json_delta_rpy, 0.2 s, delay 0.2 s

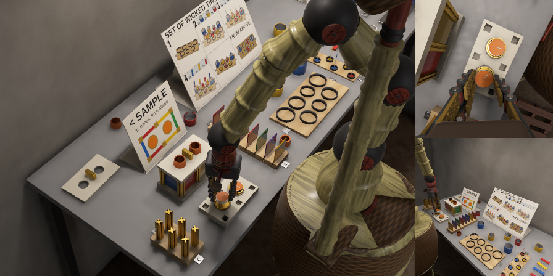R 306 189 76, 5 -11 -99, -86 -50 1, 35. Base. Camera -300 985 1398, 44 -52 -74, -75 -66 2

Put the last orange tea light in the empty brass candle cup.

{"arm": {"position": {"x": 0.2, "y": -0.3, "z": -0.4}, "grip": 0.20}}
